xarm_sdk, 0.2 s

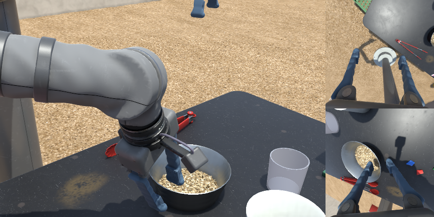R 582 -332 788, 12 34 -93, -32 -88 -36, 42. L 565 139 1012, 0 0 -100, -14 -99 0, 124. Camera 694 -803 1191, -22 86 -45, 97 26 2
right.set_servo_cartesian([582.1, -331.9, 788.0, -158.6, 0.1, -19.8])
right.set_gripper_position(285)
left.set_servo_cartesian([564.9, 138.5, 1011.6, -180.0, 0.0, -7.8])
left.set_gripper_position(850)

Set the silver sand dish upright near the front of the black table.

right.set_servo_cartesian([583.8, -329.6, 781.0, -158.6, -0.1, -20.0])
right.set_gripper_position(289)
